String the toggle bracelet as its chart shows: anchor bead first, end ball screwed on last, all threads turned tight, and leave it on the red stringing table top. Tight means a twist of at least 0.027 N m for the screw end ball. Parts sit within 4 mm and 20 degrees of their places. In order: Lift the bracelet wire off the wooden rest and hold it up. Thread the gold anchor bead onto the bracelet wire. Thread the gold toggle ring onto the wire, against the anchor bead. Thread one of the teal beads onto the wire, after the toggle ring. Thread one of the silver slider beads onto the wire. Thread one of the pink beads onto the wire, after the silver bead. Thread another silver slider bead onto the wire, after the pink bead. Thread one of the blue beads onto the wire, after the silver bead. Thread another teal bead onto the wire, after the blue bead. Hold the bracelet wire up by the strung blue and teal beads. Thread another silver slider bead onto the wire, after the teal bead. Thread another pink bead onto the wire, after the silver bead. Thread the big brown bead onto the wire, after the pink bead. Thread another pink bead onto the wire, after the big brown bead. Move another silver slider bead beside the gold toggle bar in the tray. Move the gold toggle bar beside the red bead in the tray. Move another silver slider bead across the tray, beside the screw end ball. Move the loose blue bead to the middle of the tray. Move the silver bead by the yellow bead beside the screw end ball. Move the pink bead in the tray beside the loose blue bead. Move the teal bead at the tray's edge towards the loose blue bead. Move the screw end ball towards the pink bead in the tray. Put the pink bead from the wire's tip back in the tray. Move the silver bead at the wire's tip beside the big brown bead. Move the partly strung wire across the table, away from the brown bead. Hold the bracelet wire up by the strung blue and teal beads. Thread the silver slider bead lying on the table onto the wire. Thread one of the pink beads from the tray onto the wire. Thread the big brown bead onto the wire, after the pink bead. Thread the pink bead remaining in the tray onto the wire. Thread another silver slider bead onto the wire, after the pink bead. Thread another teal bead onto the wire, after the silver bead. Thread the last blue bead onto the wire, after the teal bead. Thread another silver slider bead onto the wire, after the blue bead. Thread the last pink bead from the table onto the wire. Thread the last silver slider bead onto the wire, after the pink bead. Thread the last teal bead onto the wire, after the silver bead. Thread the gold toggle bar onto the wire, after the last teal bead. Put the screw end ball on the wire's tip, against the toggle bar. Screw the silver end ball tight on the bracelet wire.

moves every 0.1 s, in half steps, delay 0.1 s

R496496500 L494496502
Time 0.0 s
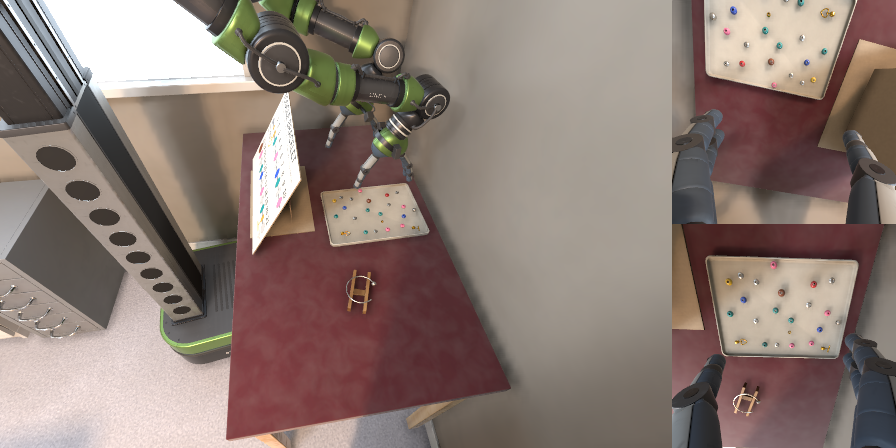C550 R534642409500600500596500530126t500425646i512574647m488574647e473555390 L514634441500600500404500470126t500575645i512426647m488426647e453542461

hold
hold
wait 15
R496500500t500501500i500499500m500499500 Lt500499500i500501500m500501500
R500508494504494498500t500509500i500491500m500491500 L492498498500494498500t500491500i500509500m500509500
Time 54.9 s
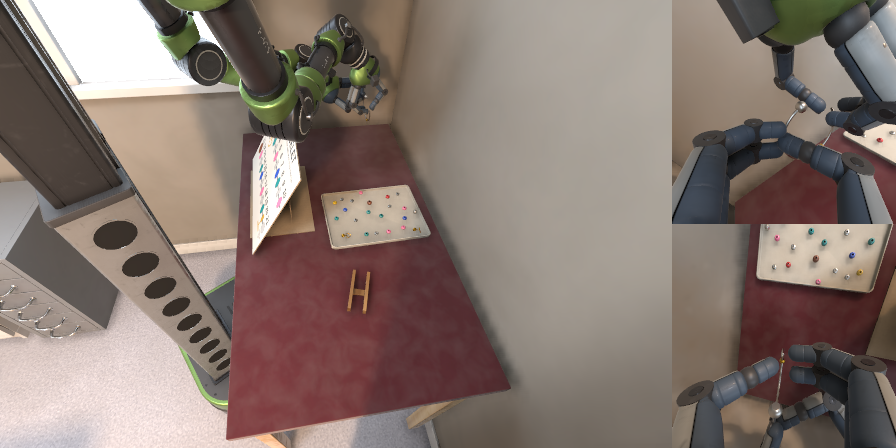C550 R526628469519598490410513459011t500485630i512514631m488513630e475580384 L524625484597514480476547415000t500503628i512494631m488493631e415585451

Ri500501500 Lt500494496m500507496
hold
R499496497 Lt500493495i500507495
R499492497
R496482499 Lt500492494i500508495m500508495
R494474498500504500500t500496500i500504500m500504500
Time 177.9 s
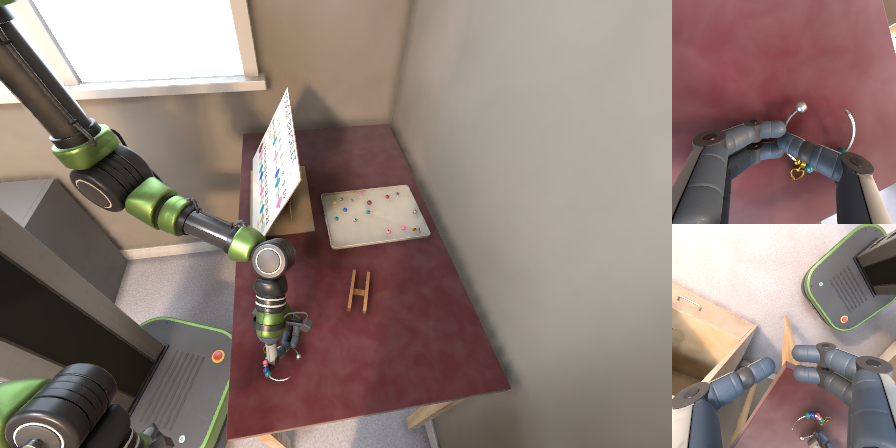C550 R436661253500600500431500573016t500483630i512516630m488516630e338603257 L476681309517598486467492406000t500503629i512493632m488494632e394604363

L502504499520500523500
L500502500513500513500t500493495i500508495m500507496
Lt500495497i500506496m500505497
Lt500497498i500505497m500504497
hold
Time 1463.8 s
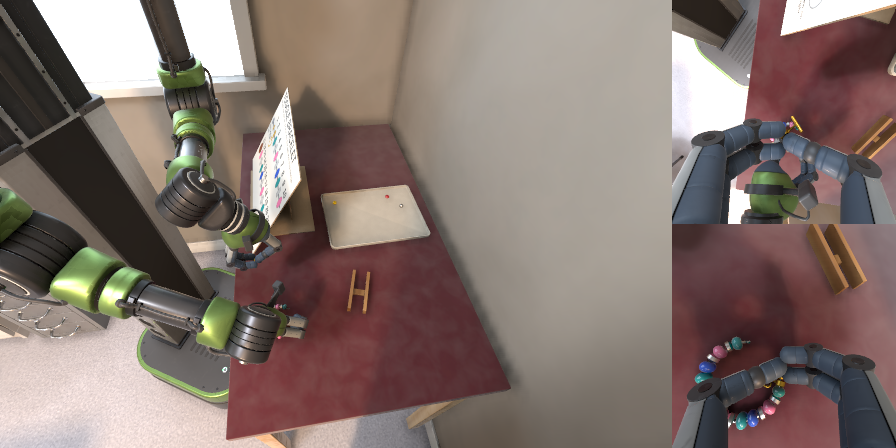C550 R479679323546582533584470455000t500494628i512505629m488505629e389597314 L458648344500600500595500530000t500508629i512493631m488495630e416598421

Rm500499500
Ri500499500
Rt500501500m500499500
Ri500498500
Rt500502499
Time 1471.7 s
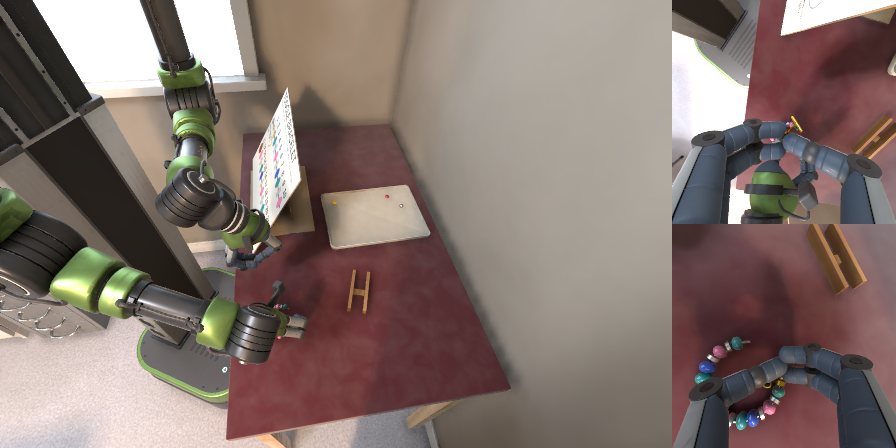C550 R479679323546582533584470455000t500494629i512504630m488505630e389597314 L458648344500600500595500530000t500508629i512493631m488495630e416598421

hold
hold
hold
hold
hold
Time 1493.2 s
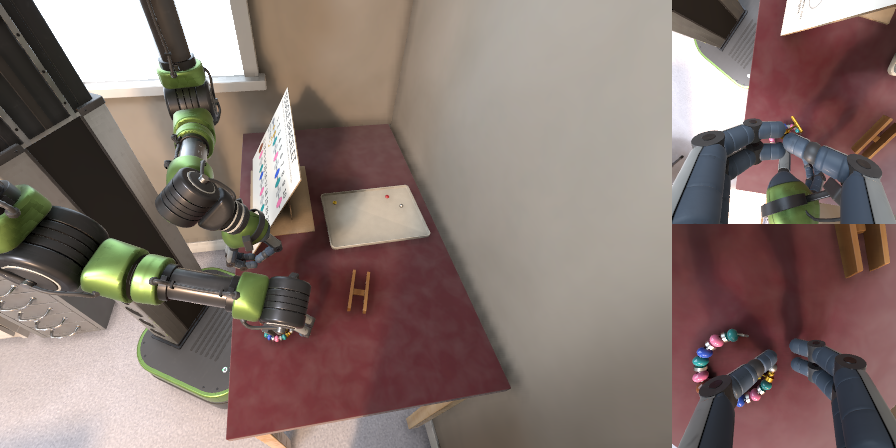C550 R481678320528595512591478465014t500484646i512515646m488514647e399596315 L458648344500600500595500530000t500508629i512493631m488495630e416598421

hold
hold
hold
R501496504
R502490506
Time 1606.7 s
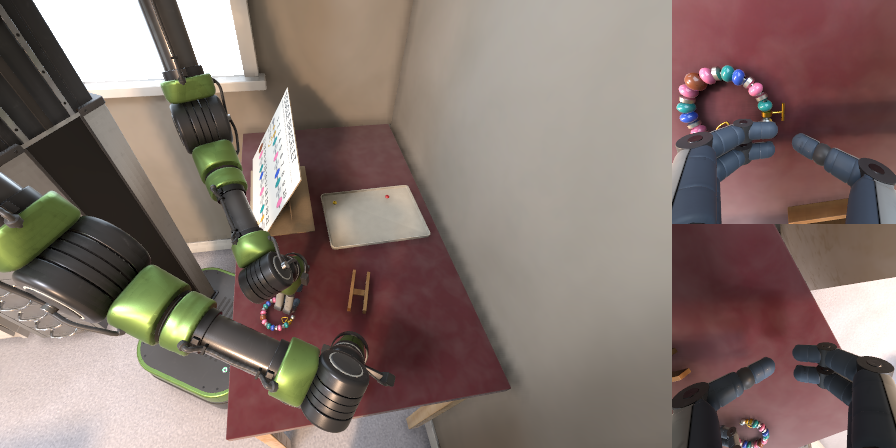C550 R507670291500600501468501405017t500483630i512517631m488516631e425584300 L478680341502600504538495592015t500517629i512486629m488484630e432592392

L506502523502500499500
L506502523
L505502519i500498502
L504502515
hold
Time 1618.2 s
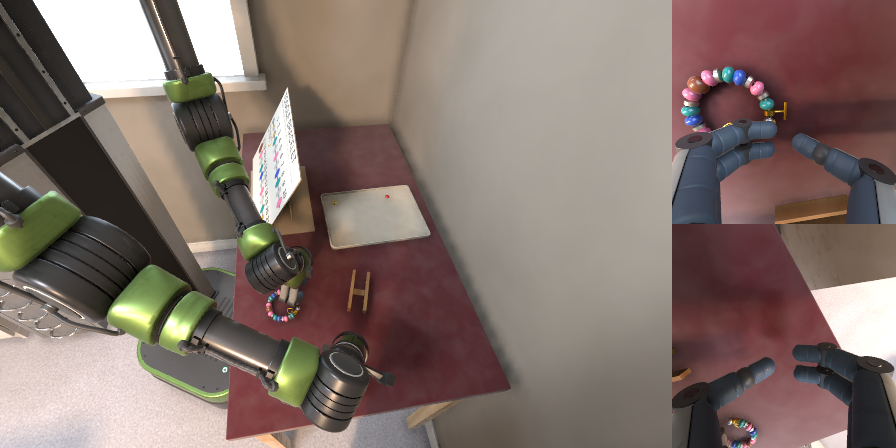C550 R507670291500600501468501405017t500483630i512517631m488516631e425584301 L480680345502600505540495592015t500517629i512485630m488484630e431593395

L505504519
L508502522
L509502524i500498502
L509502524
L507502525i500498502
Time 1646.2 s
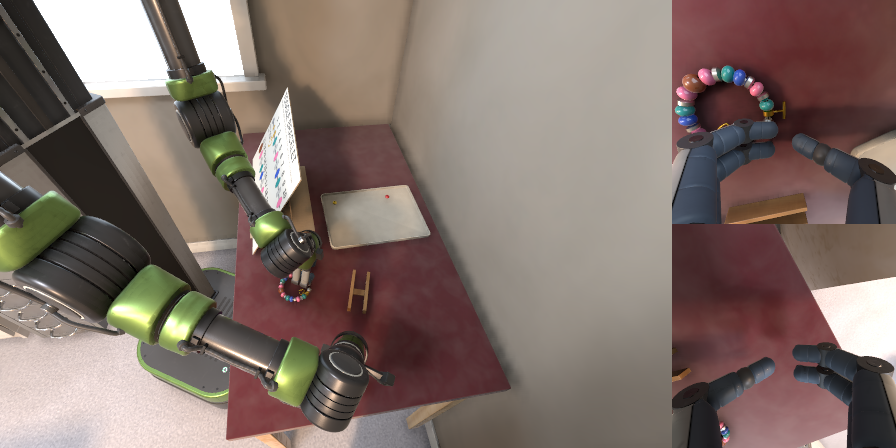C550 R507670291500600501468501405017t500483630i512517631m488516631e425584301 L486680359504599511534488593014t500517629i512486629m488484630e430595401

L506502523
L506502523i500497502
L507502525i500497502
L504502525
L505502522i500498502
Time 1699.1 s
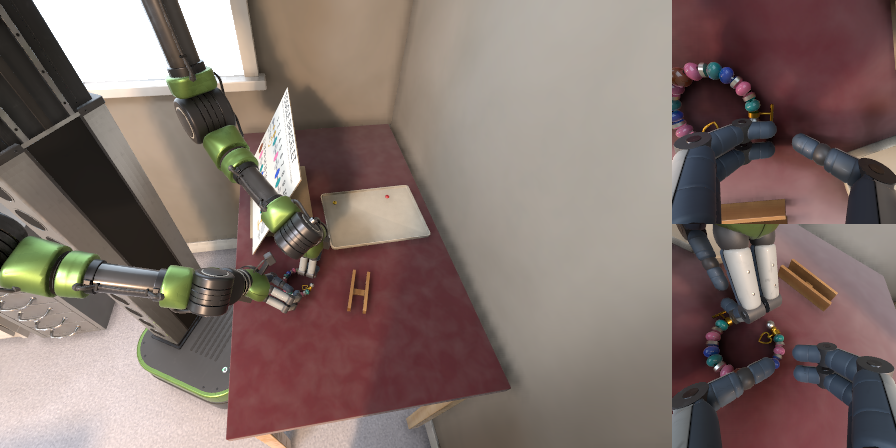C550 R478677340576564512545462420017t500483629i512517631m488516631e366597316 L489682365501600502532497595015t500517629i512484630m488484630e428596407

hold
hold
hold
Li500498503
hold
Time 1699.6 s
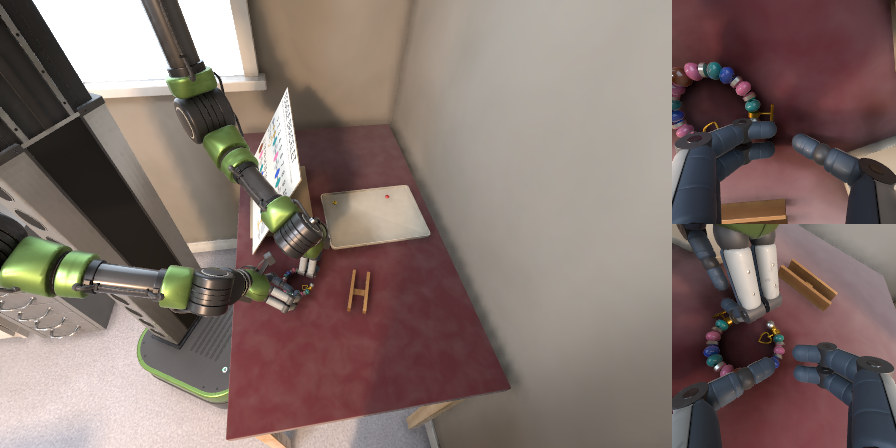C550 R478677340576564512545462420017t500483629i512517631m488516631e366597316 L489682365501600502532497595015t500517629i512484630m488484630e428596407

hold
hold
hold
hold
hold
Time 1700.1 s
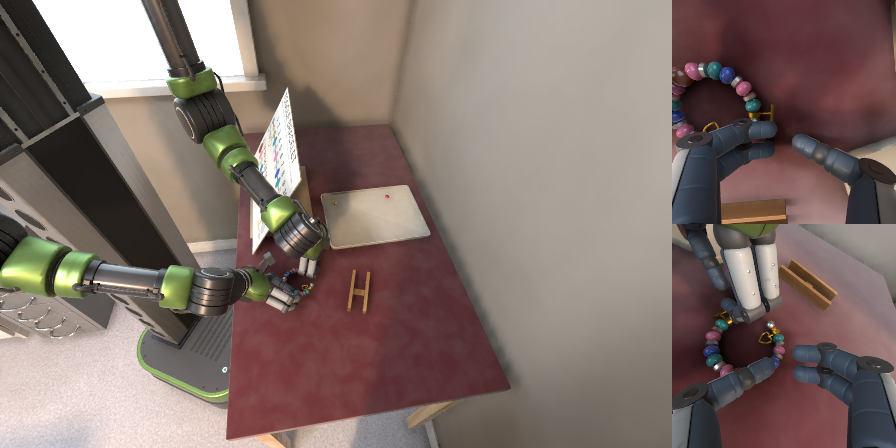C550 R478677340576564512545462420017t500483629i512517631m488516631e366597316 L489681365501600502532497595015t500517629i512485630m488484630e428596407

hold
hold
hold
hold
hold
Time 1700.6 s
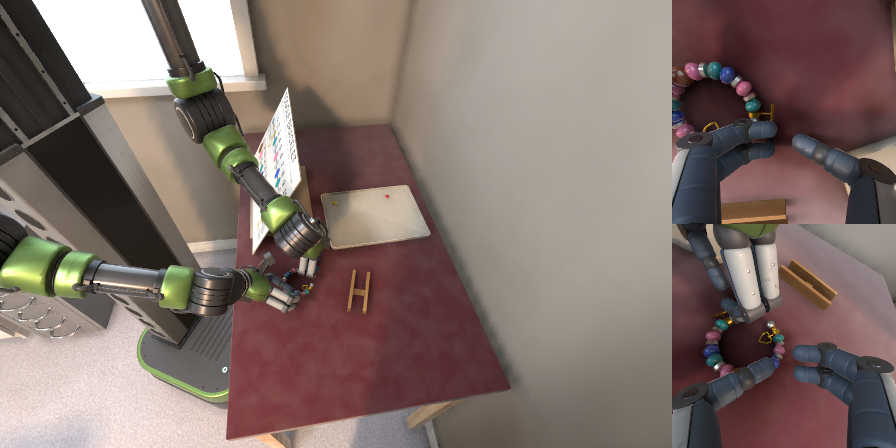C550 R478677340576564512545462420017t500483629i512517631m488516631e366597316 L489681365501600502532497595015t500517629i512485630m488484630e428596407

Li500498503
hold
hold
hold
hold
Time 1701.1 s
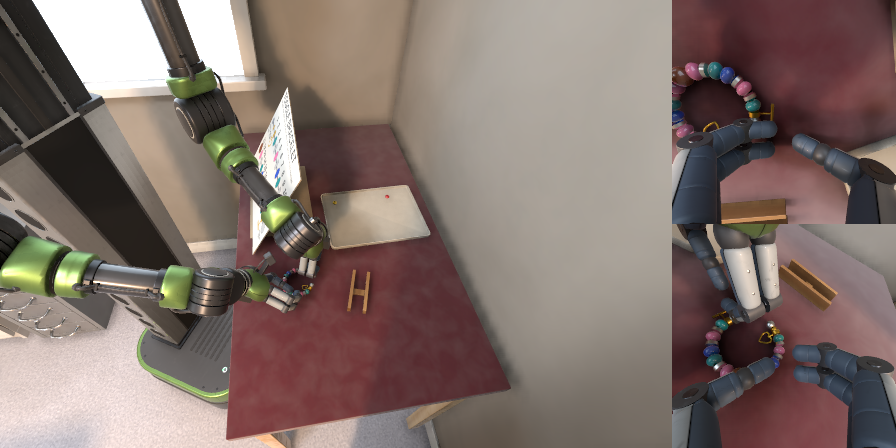C550 R478677340576564512545462420017t500483629i512517631m488516631e366597316 L489681365501600502532497595015t500517629i512485631m488484630e428596407

Li500497503
hold
hold
hold
hold
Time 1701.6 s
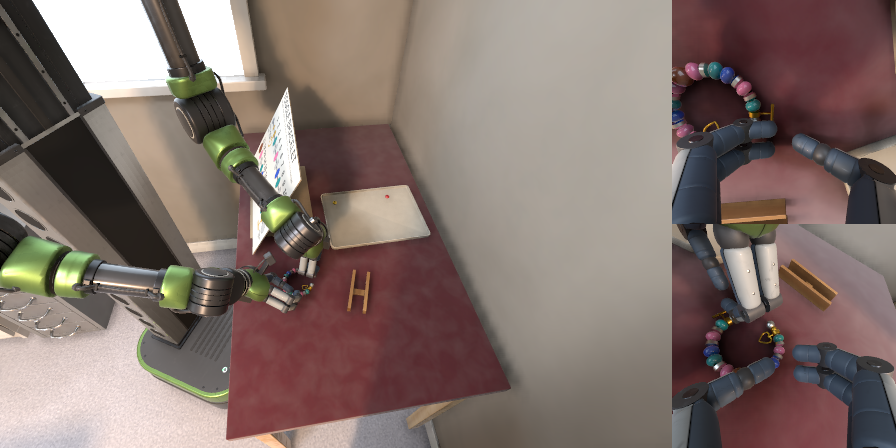C550 R478677340576564512545462420017t500483629i512517631m488516631e366597316 L489681365501600502532498595015t500517629i512485631m488484630e428596407

hold
Li500497502
hold
hold
L498502504
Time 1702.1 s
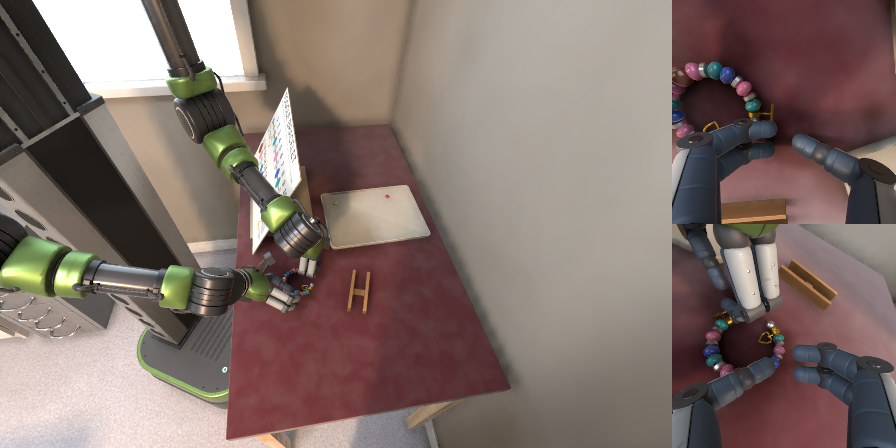C550 R478677340576564512545462420017t500483629i512517631m488516631e366597316 L489681365501600502532498595015t500517629i512485631m488484630e428596407

L498498504
L498492501
L496486498497498500500
L491484489490492503500i500499501
L485484481483488508500i500501499
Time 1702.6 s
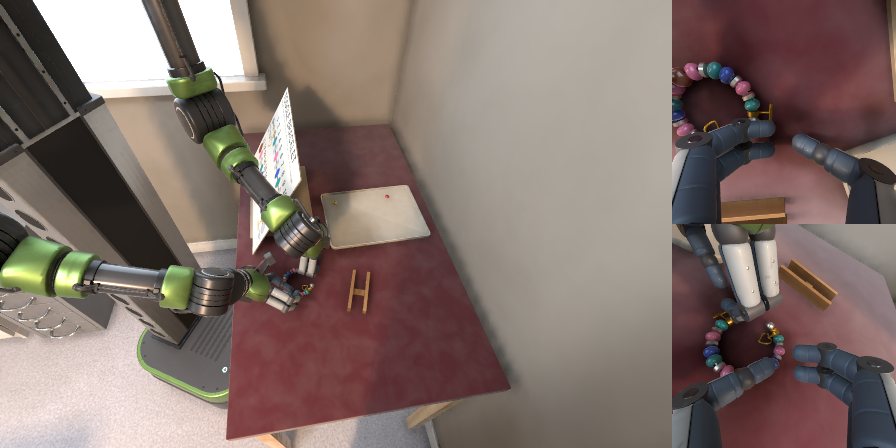C550 R478677340576564512545462420017t500483629i512517631m488516631e366597316 L489681365501600503532497595016t500517629i512483632m488484630e428596407

L482492474478484510500i500502498
L480500472476482512500
L482506474476482512500
L485506478479484509500
hold
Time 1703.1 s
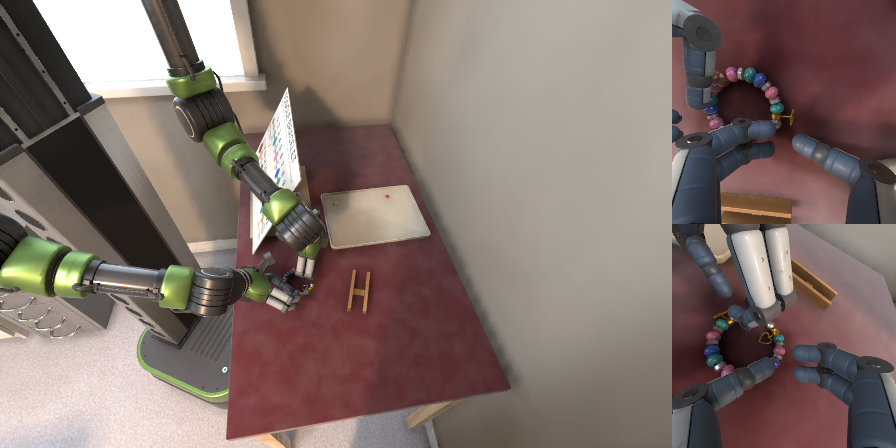C550 R478677340576564512545462420017t500483629i512517631m488516631e366597316 L486679360496599489523511597015t500517629i512484631m488484630e427596409

L495502494493494503500
hold
hold
hold
hold
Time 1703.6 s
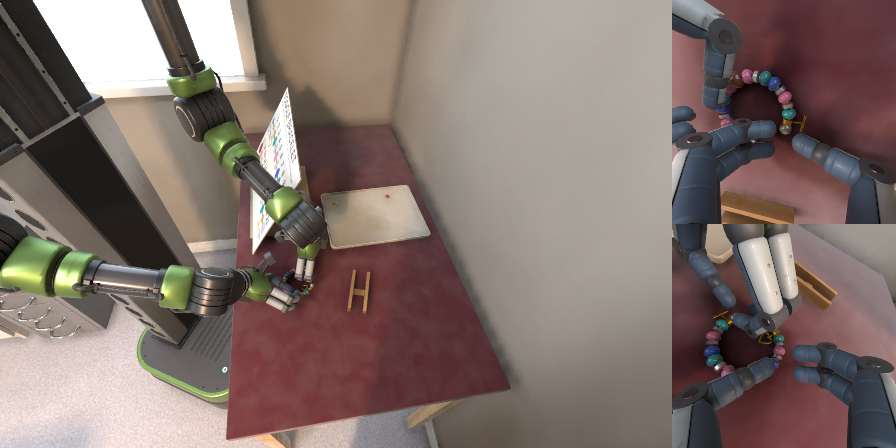C550 R478677340576564512545462420017t500483629i512517631m488516631e366597316 L485680358493598483518518597015t500517629i512484631m488484630e427597409

hold
L497500500502512496500
L496502498503522495500
L495506497505526493500
L496508498505522493500
L496510498
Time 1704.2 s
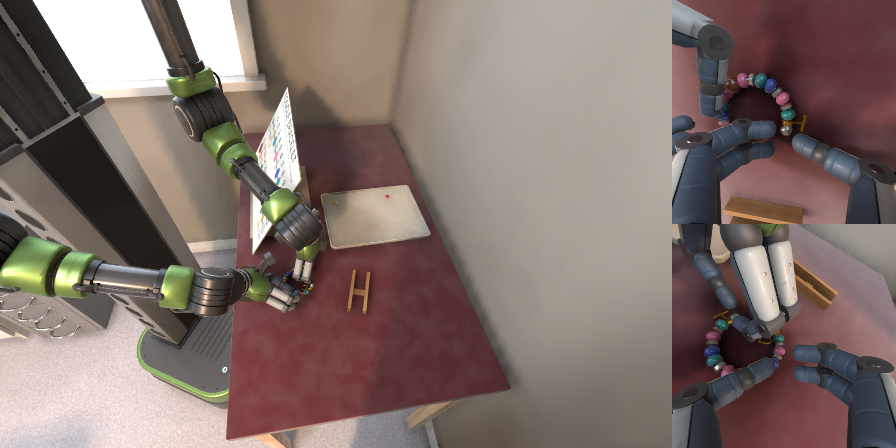C550 R478677340576564512545462420017t500483629i512517631m488516631e366597316 L484681358494599485527516595015t500517629i512484631m488484630e427597409

L497510500
L498510501
L498506501500502500500
hold
L498504501
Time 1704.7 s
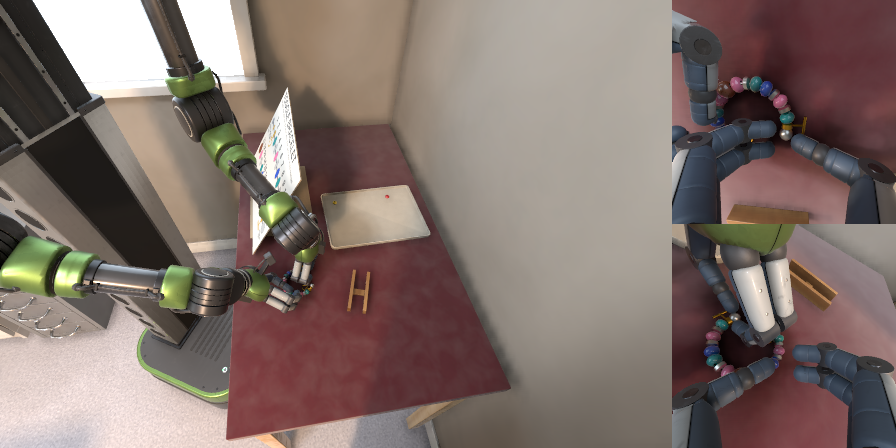C550 R478677340576564512545462420017t500483629i512517631m488516631e366597316 L484682358495599487532514594014t500515628i512484631m488484630e426597409

hold
Lt500502502
Lt500503502
hold
hold
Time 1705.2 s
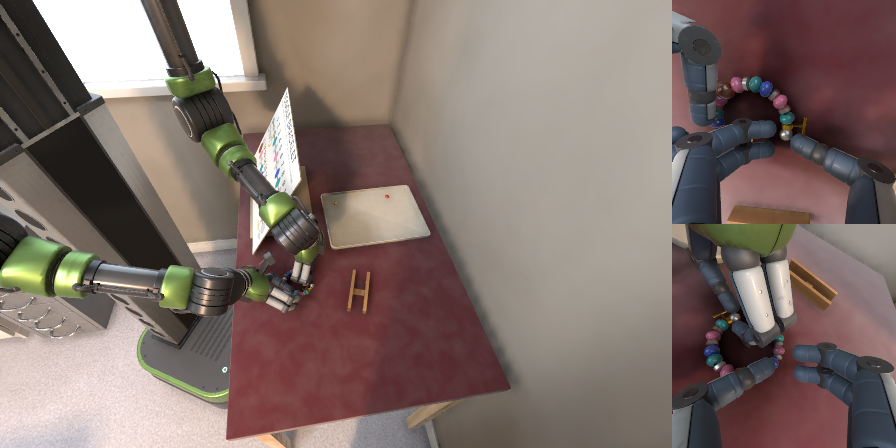C550 R478677340576564512545462420017t500483629i512517631m488516631e366597316 L484682358495599487532514594014t500515628i512484631m488484630e427597409

Lt500504503
hold
hold
Lt500504503
Lt500505503
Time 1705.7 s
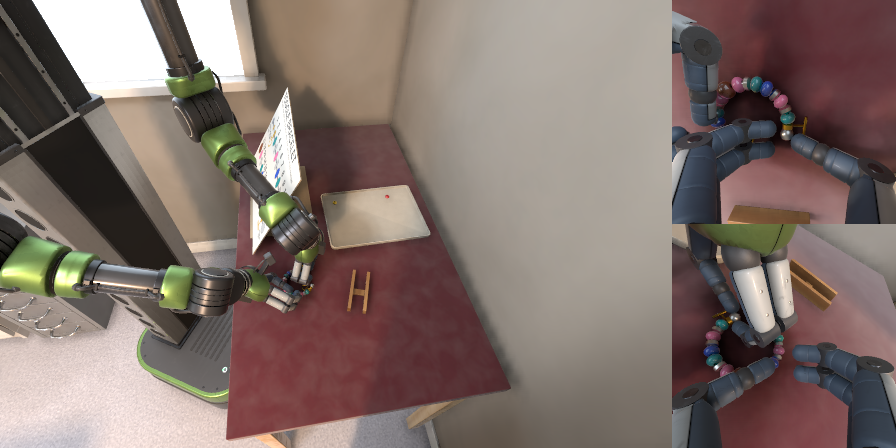C550 R478677340576564512545462420017t500483629i512517631m488516631e366597316 L484682358495599487532514594014t500515629i512484631m488484630e427597409

hold
hold
hold
Lt500505503
hold
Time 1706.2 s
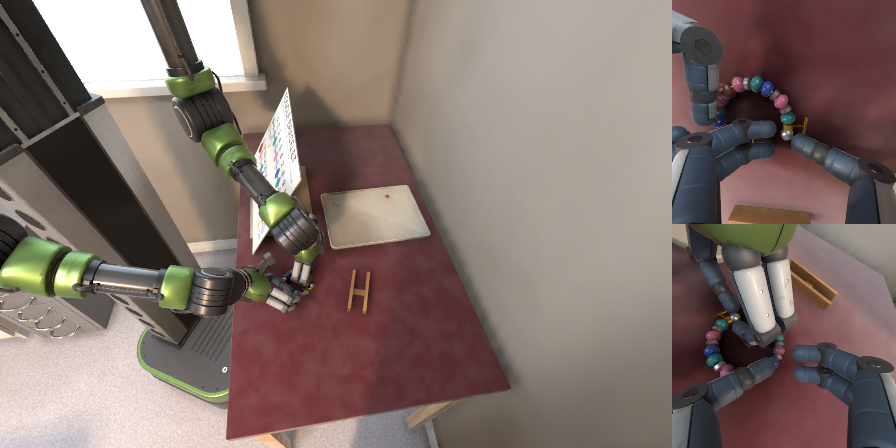C550 R478677340576564512545462420017t500483629i512517631m488516631e366597316 L484682357495599487532514594015t500516629i512484631m488484630e427597409

Lt500497502i500505500m500505500
Lt500496501
Lt500495500i500505500m500505500
L498502501t500501500i500505500m500505500
Lt500503500i500505500m500505500
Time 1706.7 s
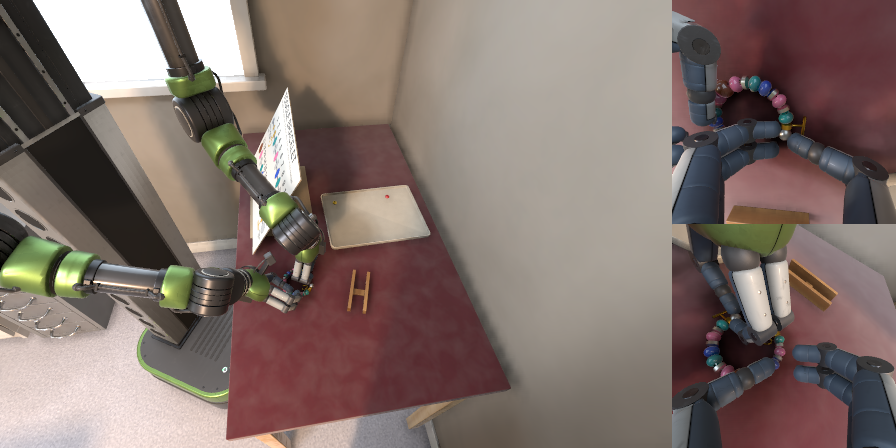C550 R478677340576564512545462420017t500483629i512517631m488516631e366597316 L484683358495599487532514594006t500512629i512489631m488489631e427597409

Li500500499m500505500
Lt500500501i500501499m500500499
Lt500496499i500502498m500501499
Lt500494497i500505498m500502498
Lt500493496i500506497m500503498
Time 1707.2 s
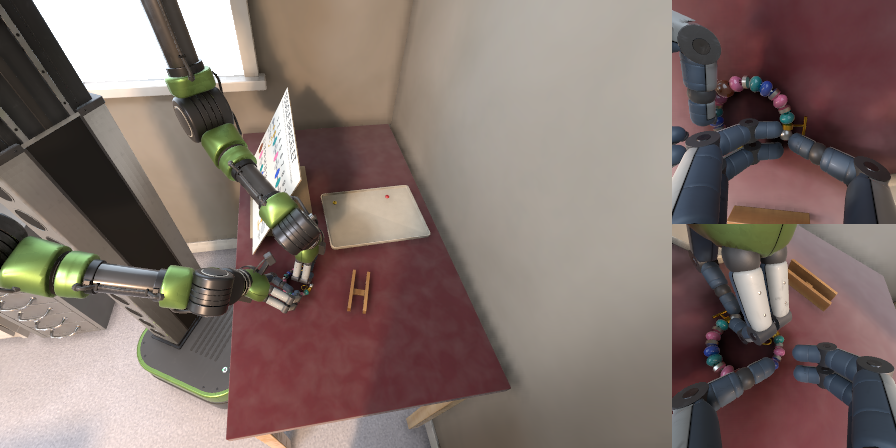C550 R478677340576564512545462420017t500483629i512517631m488516631e366597316 L484683358495599487532514594004t500512629i512490631m488493630e427597409

hold
Lt500495498m500502499
Li500507497
hold
hold
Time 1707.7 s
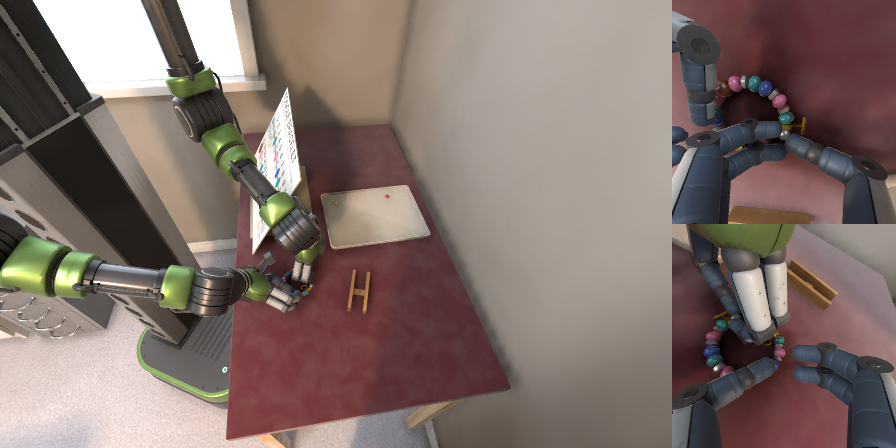C550 R478677340576564512545462420017t500483629i512517631m488516631e366597316 L484683358494599487532514594000t500510628i512490631m488496628e427597409

hold
hold
hold
hold
hold
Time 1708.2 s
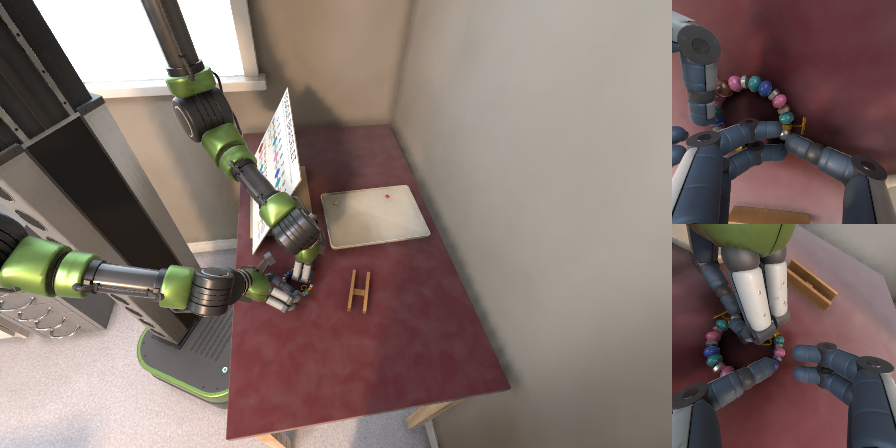C550 R478677340576564512545462420017t500483629i512517631m488516631e366597316 L484683358494599487532514594000t500510628i512490631m488496628e427597409

hold
hold
Li500508496
hold
L498498501
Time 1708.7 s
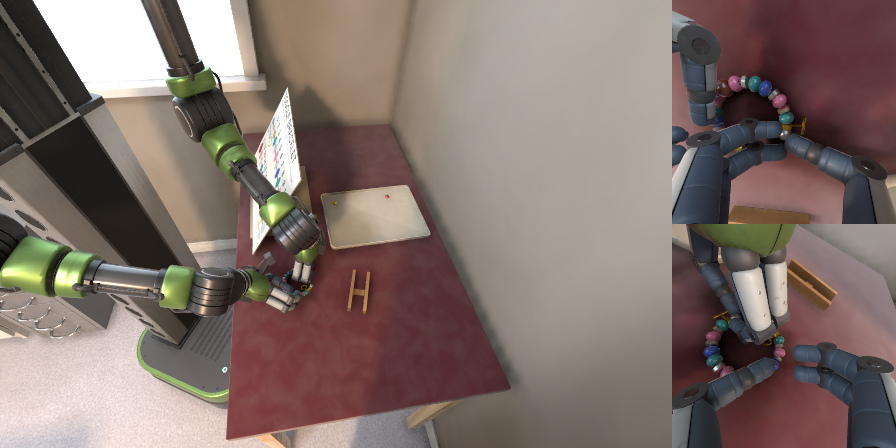C550 R478677340576564512545462420017t500483629i512517631m488516631e366597316 L484683358494599487532514594000t500510628i512490631m488496628e427597409

L498496501
L498492501497500500500
L498490501494500502500
L498488501491500502500
L498490501491500502500
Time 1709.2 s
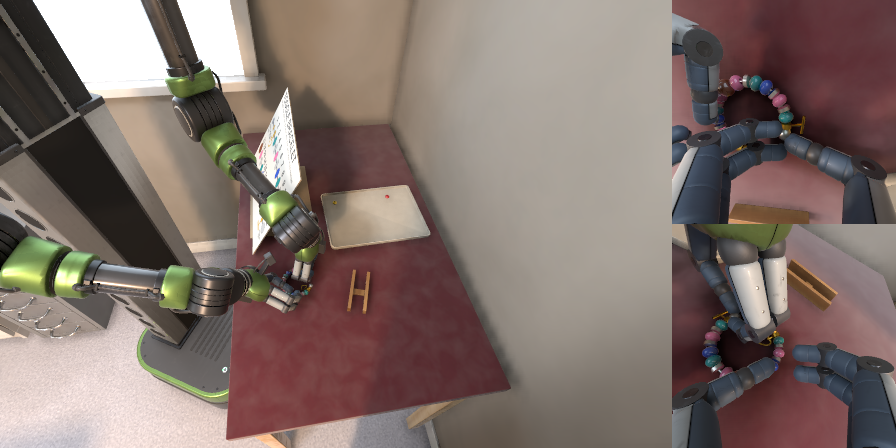C550 R478677340576564512545462420017t500483629i512517631m488516631e366597316 L484682358494599486532516593000t500509627i512490632m488496628e426597409

L498492501494500502500
Lt500497499i500509494m500501500
hold
hold
hold
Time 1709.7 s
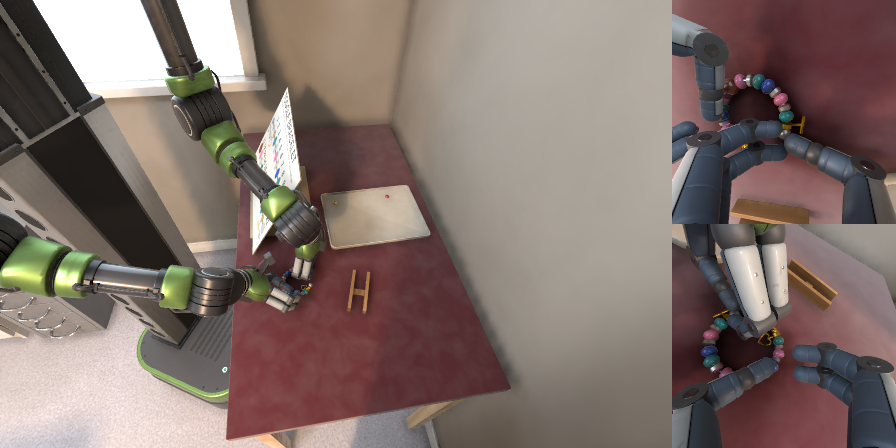C550 R478677340576564512545462420017t500483629i512517631m488516631e366597316 L484681358493598482532519593000t500509627i512490632m488497628e425597411

hold
hold
hold
hold
hold
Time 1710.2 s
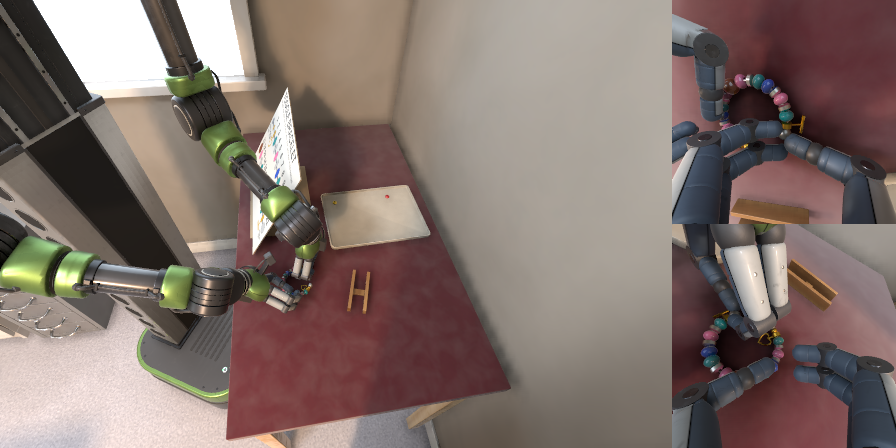C550 R478677340576564512545462420017t500483629i512517631m488516631e366597316 L484681358493598482532519593000t500509628i512490632m488497628e425597411

hold
hold
hold
hold
hold
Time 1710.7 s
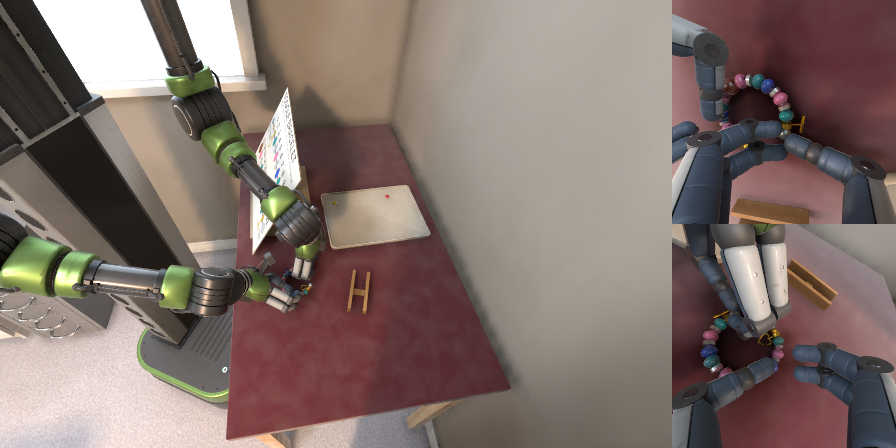C550 R478677340576564512545462420017t500483629i512517631m488516631e366597316 L484681358493598482532519593000t500509628i512490632m488497628e425597411

Lt500498500i500510493
hold
hold
hold
hold
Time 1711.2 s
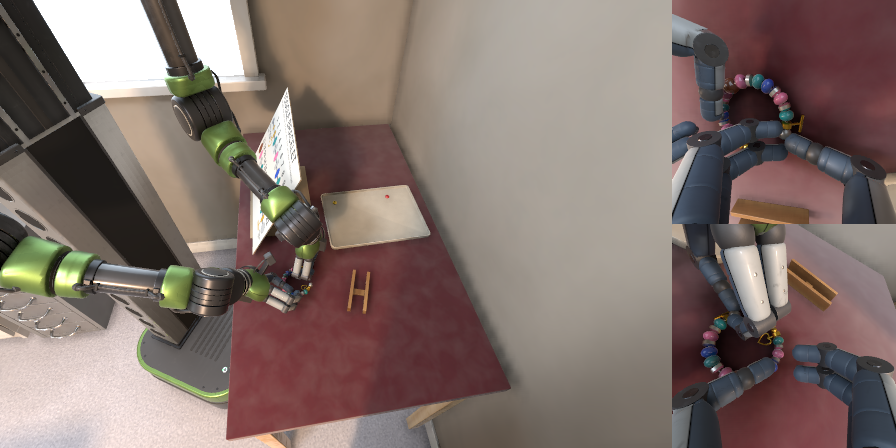C550 R478677340576564512545462420017t500483629i512517631m488516631e366597316 L484681358493598482532519593000t500510628i512490632m488497628e425597411

hold
hold
hold
hold
hold
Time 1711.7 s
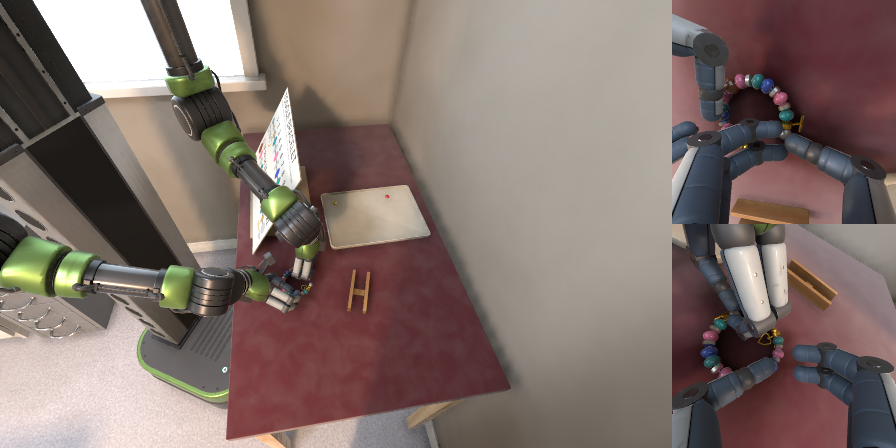C550 R478677340576564512545462420017t500483629i512517631m488516631e366597316 L484681358493598482532519593000t500510628i512490632m488497628e425597411

hold
hold
hold
hold
hold
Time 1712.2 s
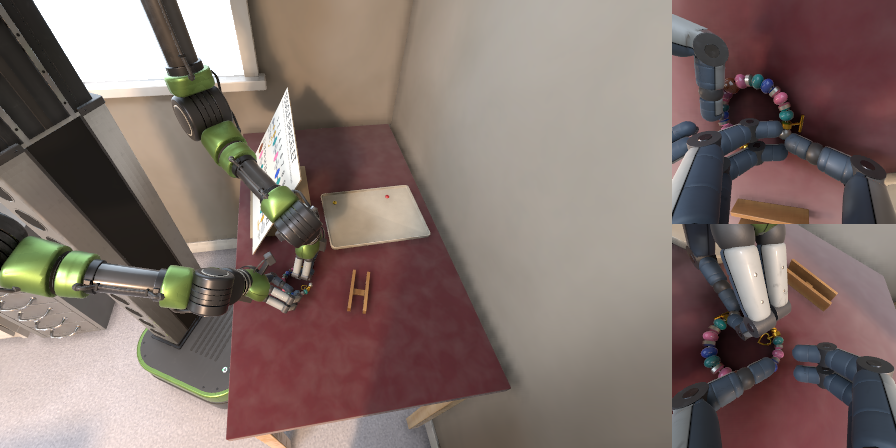C550 R478677340576564512545462420017t500483629i512517631m488516631e366597316 L484681358493598482532519593000t500510628i512490632m488497628e425597411

hold
hold
hold
hold
hold
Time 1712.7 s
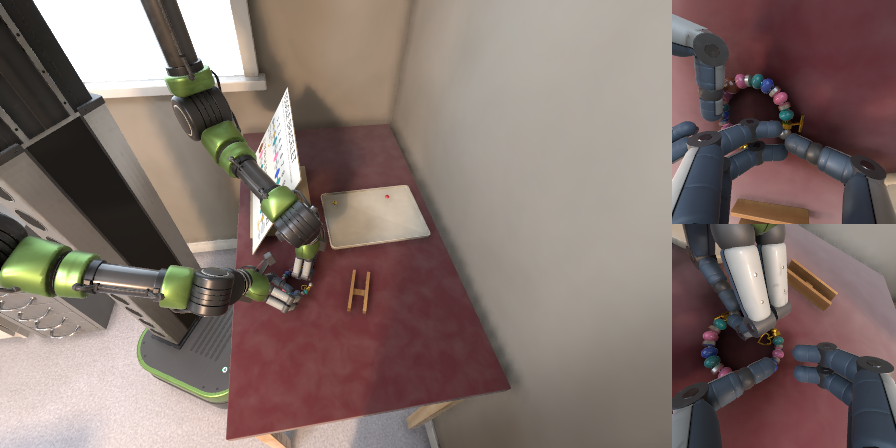C550 R478677340576564512545462420017t500483629i512517631m488516631e366597316 L484681358493598482532519593000t500510628i512490632m488497628e425597411

hold
hold
hold
hold
hold
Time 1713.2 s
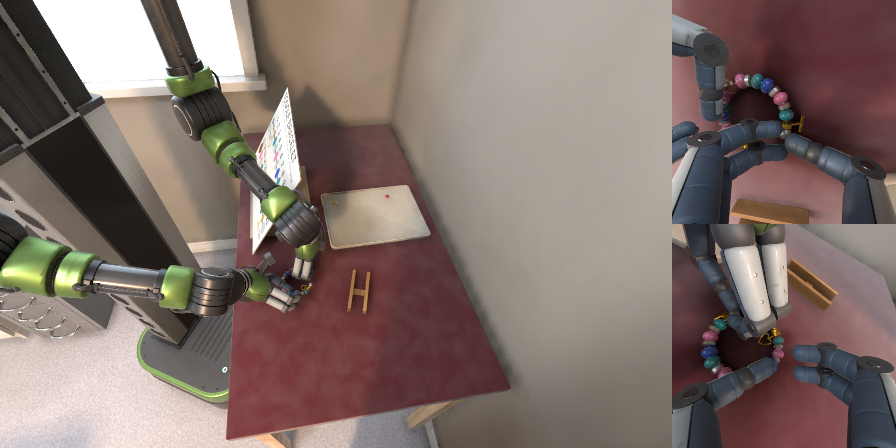C550 R478677340576564512545462420017t500483629i512517631m488516631e366597316 L484681358493598482532519593000t500510628i512490632m488497628e425597411

Lt500498500i500511492
hold
hold
hold
hold
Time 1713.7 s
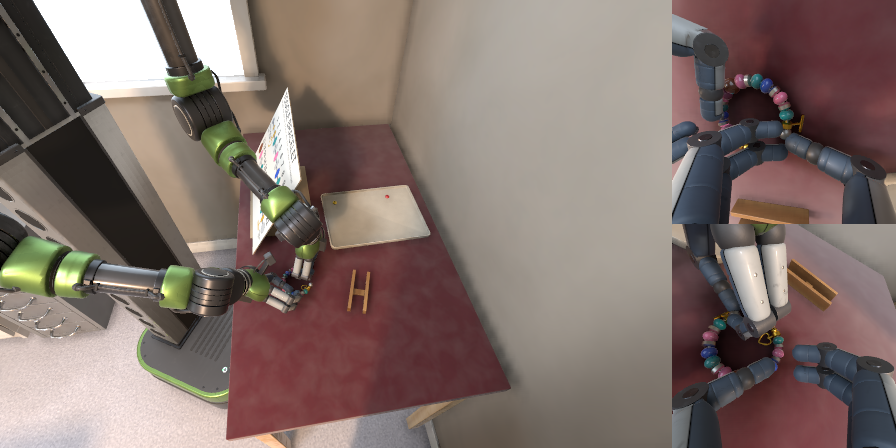C550 R478677340576564512545462420017t500483629i512517631m488516631e366597316 L484681358493598482532519593000t500510629i512490632m488497628e425597411

hold
hold
hold
hold
hold
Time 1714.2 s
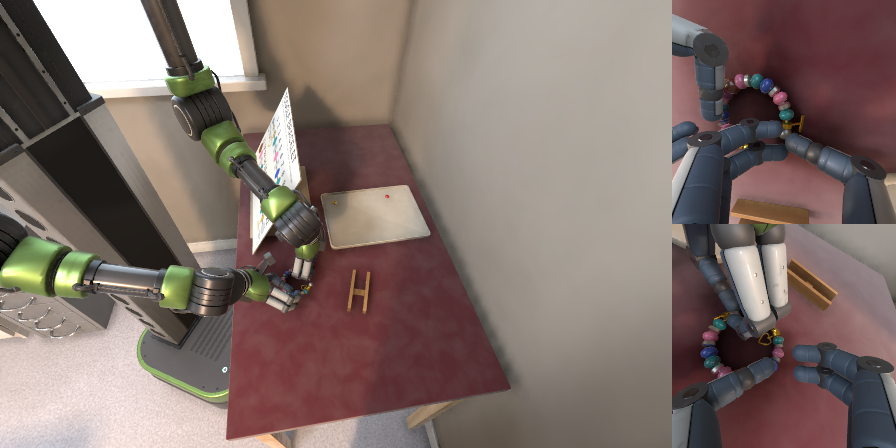C550 R478677340576564512545462420017t500483629i512517631m488516631e366597316 L484681358493598482532519593000t500510629i512490632m488497628e425597411

hold
hold
hold
hold
hold
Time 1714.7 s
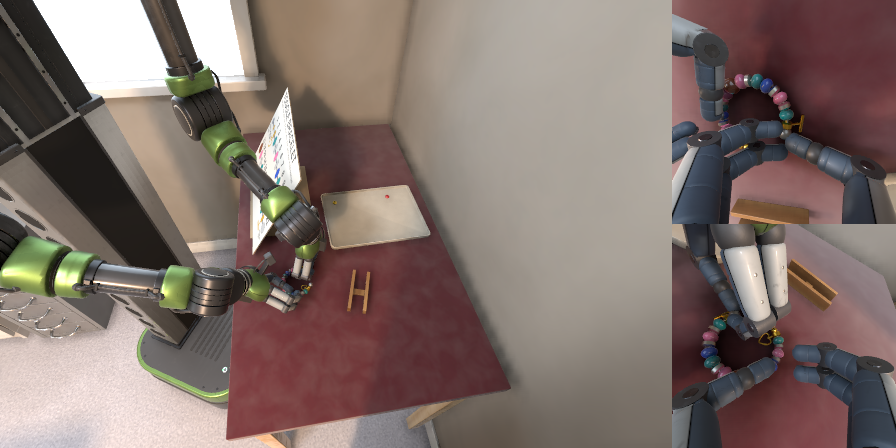C550 R478677340576564512545462420017t500483629i512517631m488516631e366597316 L484681358493598482532519593000t500510629i512490632m488497628e425597411

hold
hold
hold
hold
hold
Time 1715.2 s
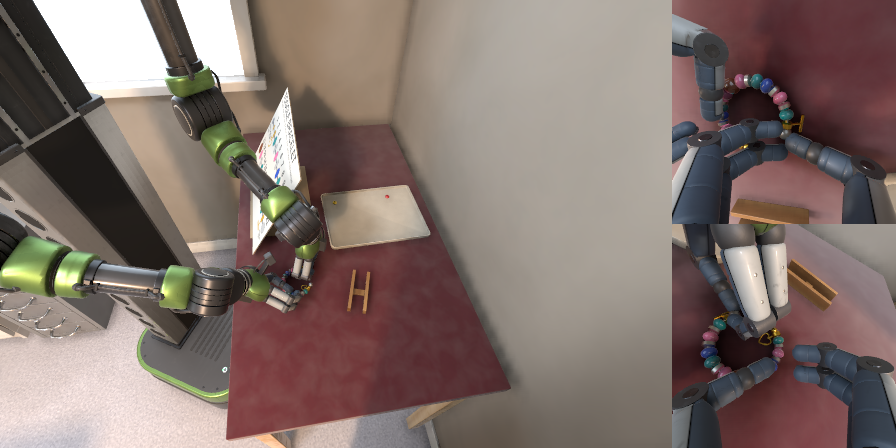C550 R478677340576564512545462420017t500483629i512517631m488516631e366597316 L484681358493598482532519593000t500510629i512490632m488497628e425597411

hold
hold
hold
hold
hold
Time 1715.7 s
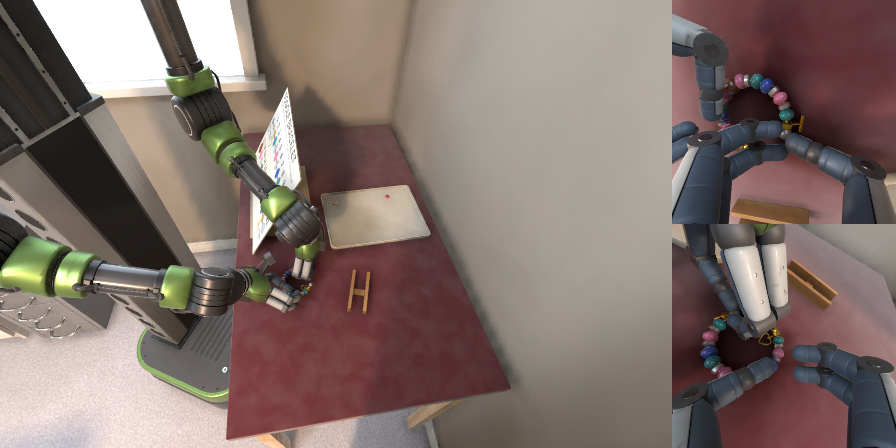C550 R478677340576564512545462420017t500483629i512517631m488516631e366597316 L484681358493598482532519593000t500510629i512490632m488497628e425597411

hold
hold
hold
hold
hold
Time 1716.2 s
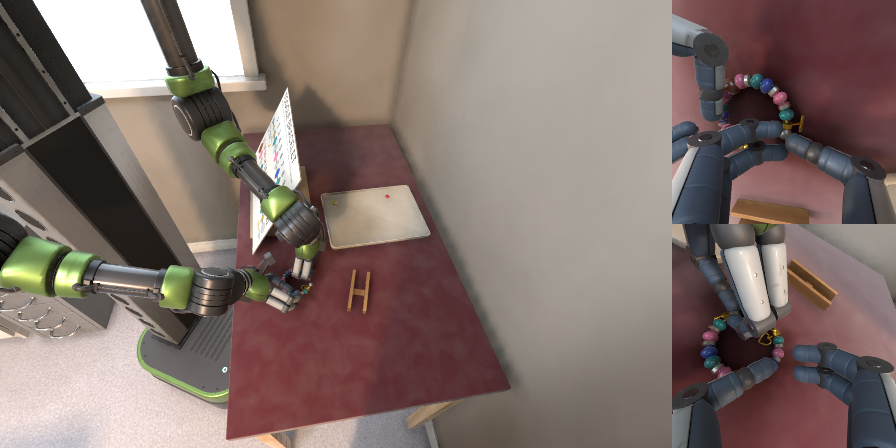C550 R478677340576564512545462420017t500483629i512517631m488516631e366597316 L484681358493598482532519593000t500510629i512490632m488497628e425597411

hold
hold
hold
hold
L498496501
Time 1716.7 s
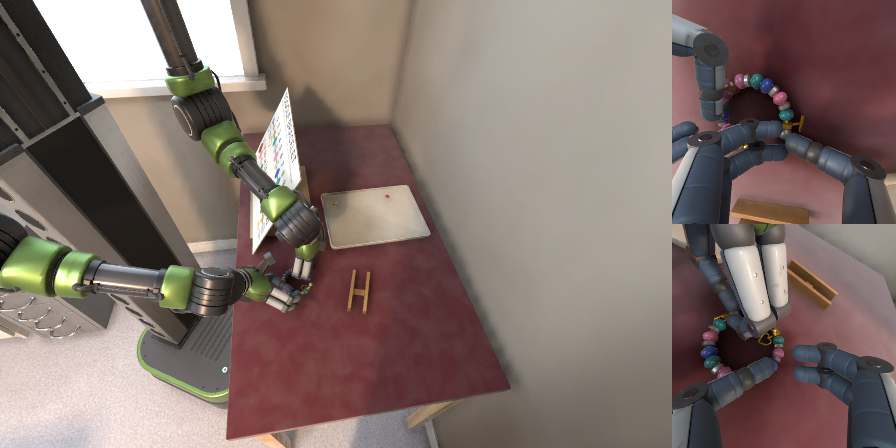C550 R478677340576564512545462420017t500483629i512517631m488516631e366597316 L484681358493598482532519593000t500510629i512490632m488497628e425597411

L497494500497500500500
L499490498496500501500
L499488498
L499486498494500502500
L497488500
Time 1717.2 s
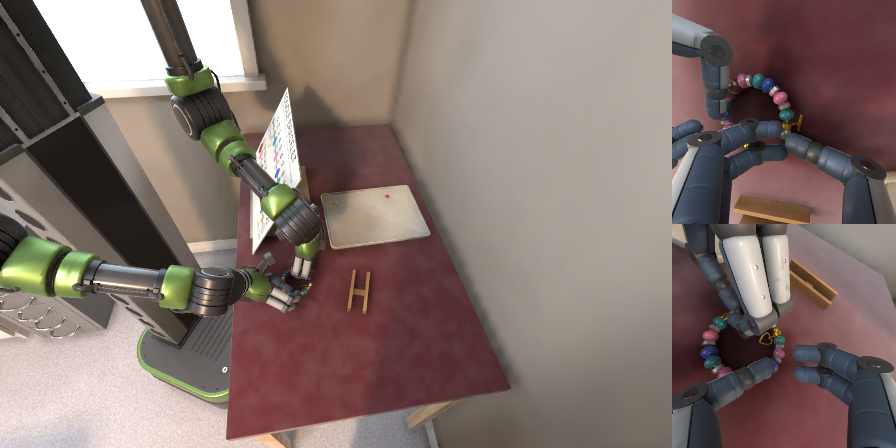C550 R478677340576564512545462420017t500483629i512517631m488516631e366597316 L484679357493598481532521593000t500510629i512490632m488497628e425597411

L497490500
hold
hold
hold
hold
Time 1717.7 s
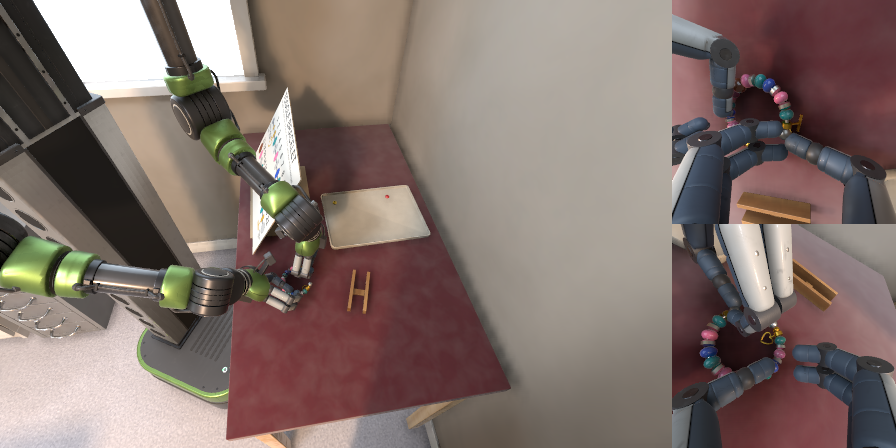C550 R478677340576564512545462420017t500483629i512517631m488516631e366597316 L484678357492597479532522592000t500510628i512490632m488497628e424597412

Rt500499500
hold
hold
hold
hold
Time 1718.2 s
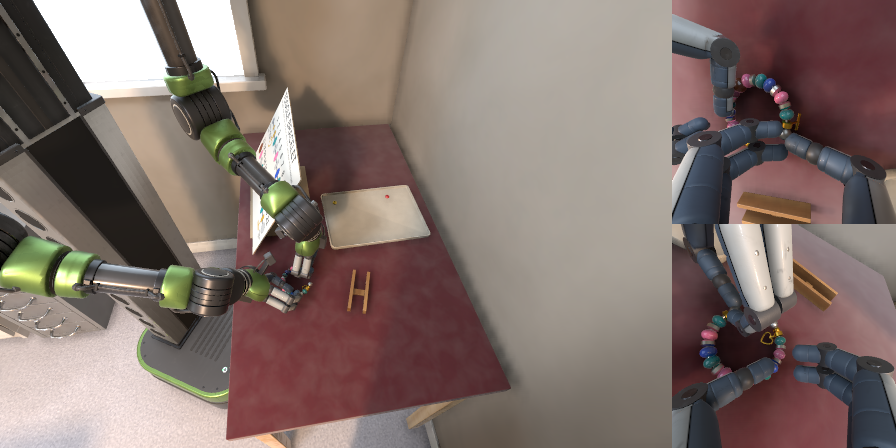C550 R478677340576564512545462420017t500482629i512517631m488516631e366597316 L484678357492597479532522592000t500510628i512490632m488497628e424597412

hold
hold
hold
hold
hold
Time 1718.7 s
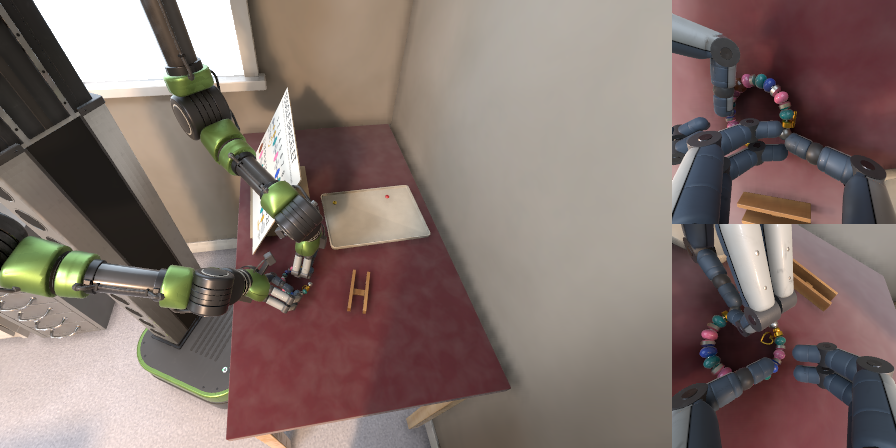C550 R478677340576564512545462420017t500482629i512517631m488516631e366597316 L484678357492597479532522592000t500510628i512490632m488497628e424597412

hold
hold
hold
hold
hold
